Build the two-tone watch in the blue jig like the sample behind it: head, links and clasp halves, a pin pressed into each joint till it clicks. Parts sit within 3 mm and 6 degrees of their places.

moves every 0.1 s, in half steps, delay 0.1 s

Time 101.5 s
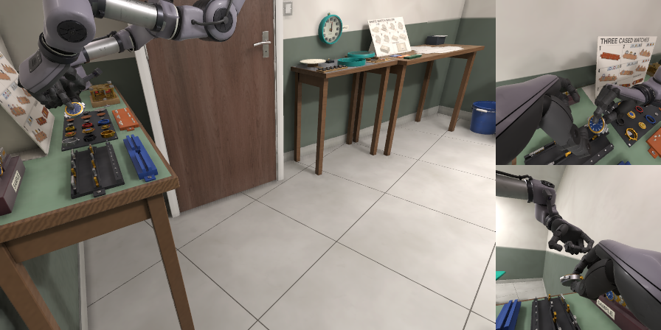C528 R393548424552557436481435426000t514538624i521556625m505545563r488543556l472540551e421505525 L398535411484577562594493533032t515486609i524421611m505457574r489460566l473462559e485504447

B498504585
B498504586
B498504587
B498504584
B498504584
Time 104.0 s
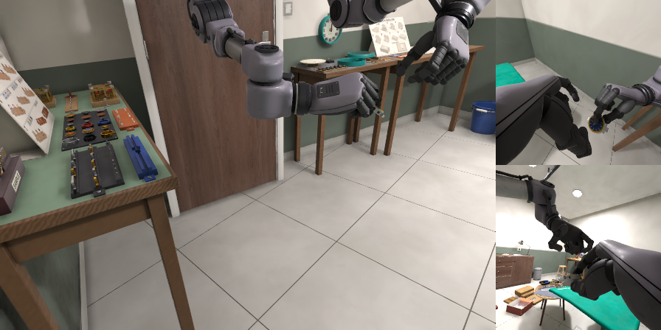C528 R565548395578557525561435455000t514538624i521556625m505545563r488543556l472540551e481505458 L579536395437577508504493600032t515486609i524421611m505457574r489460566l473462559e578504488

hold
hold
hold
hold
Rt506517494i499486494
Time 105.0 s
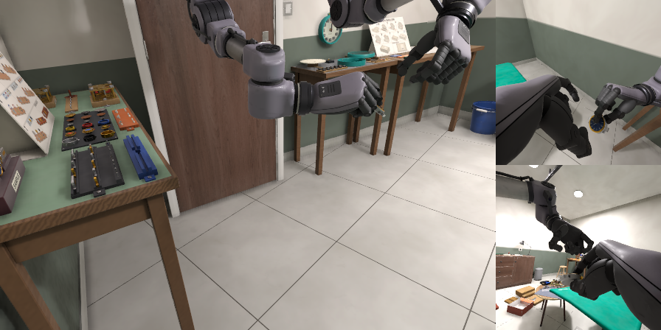C528 R564548395579557524561434456000t516538624i521556625m505545563r488543556l472540551e480507459 L580535395437577508503493600032t515486609i524421611m505457574r489460566l473462559e578504488

R401502519480500493500
R396502523478498493500
R393504528478498496500
R393502528477498501500
R397504529478498503500
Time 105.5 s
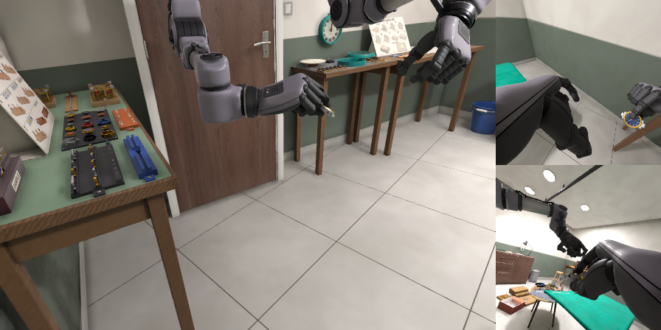C528 R537549400581557514558424470000t516538624i521556625m505545563r488543556l472540551e460516470 L580535395437577508503493600032t515486609i524421611m505457574r489460566l473462559e578504488

R397504529476498505500t504517494
R398506531478500506500
R399506530480500510500
R396508530479498515500
R397508529480498517500
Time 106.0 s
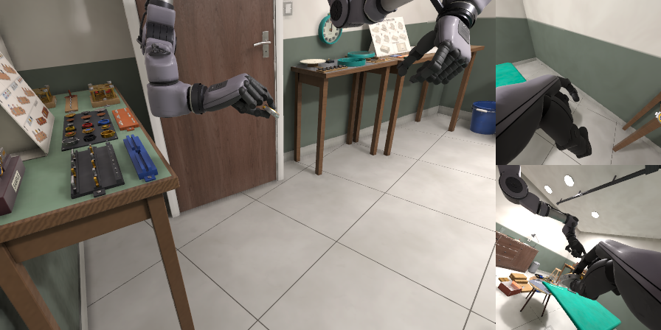C528 R509550407577563502563423486000t515538624i521556625m505545563r488543556l472540551e434517481 L580536395437577508503493600032t515486609i524421611m505457574r489460566l473462559e578504488

R397510529480500517500
R397512529481500519500
R400514528485498521500
R399514525485498524500
R401516527485500524500
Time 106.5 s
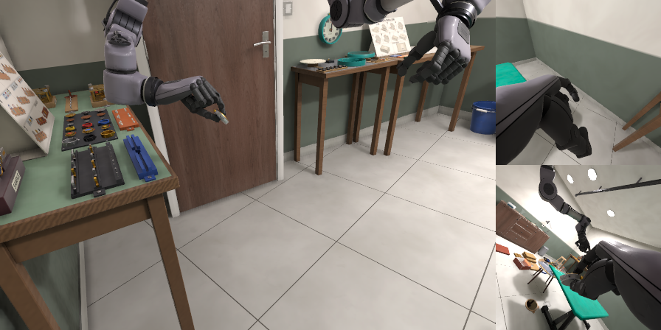C528 R480553414565575489576435500000t515538624i521556625m505545563r488543556l472540551e408506488 L580536395437577508503493600032t515486609i524421611m505457574r489460566l473462559e578504488

R402518525487498525500t503517494
R399520525487498528500
R402518525489498529500
R400520528489496529500
R402522525490496530500
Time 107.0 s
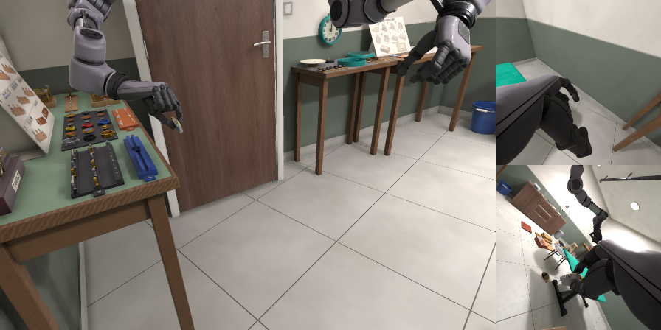C528 R452559420545587479589456509000t515538624i521556625m505545563r488543556l472540551e387487491 L580536395437577508503493600032t515486609i524421611m505457574r489460566l473462559e578504488

R402524525489496532500
R419522522491494528500
R431526519495496524500
R456532512497498515500
R481536506
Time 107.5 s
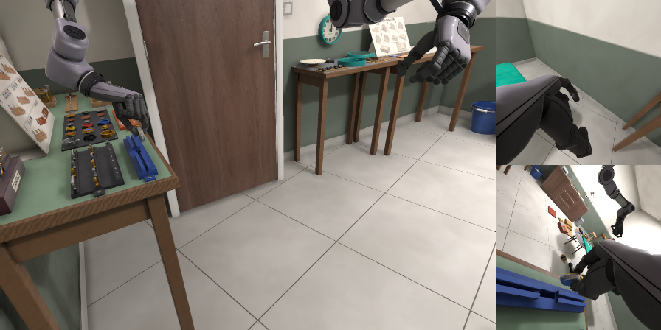C528 R428565426522594473597481516000t515538624i521556625m505545563r488543556l472540551e377470490 L580536395437577508503493600032t515486609i524421611m505457574r489460566l473462559e578504488

R496524502
hold
R498500499
hold
hold
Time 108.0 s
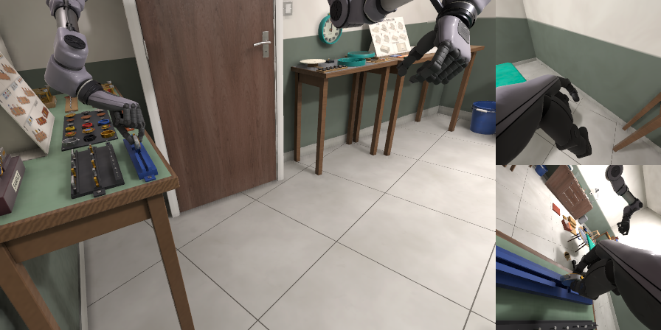C528 R425570426520594472597484516000t515538624i521556625m505545563r488543556l472540551e379475492 L580536395437577508503493600032t515486609i524421611m505457574r489460566l473462559e578504488

R500500500499500502500
hold
hold
R500506500503504500500
R498514499503506500500
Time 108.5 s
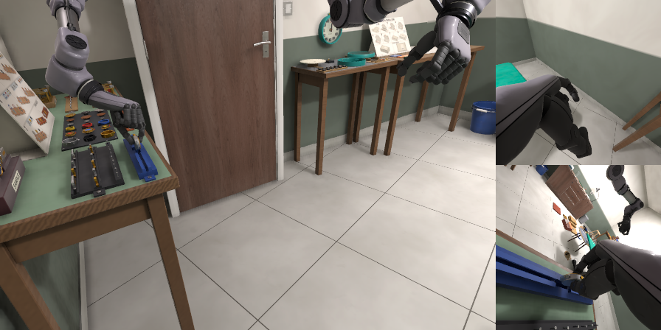C528 R425571426520594471597485516000t515538624i521556625m505545563r488543556l472540551e379475492 L580536395437577508503493600032t515486609i524421611m505457574r489460566l473462559e578504488

R500516500
R501514498500502500500
R500514500
R500514500
R500508500
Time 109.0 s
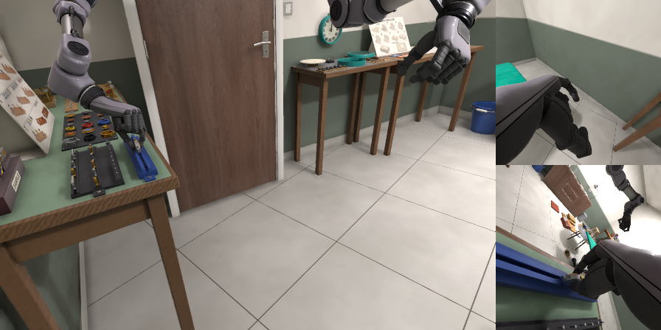C528 R425574426519594472598484513000t514538624i521556625m505545563r488543556l472540551e382480494 L580536395437577508503493600032t515486609i524421611m505457574r489460566l473462559e578504488

hold
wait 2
Rt502508497i499493497
Rt501500500i500499500
Rt500499500i500501500
hold
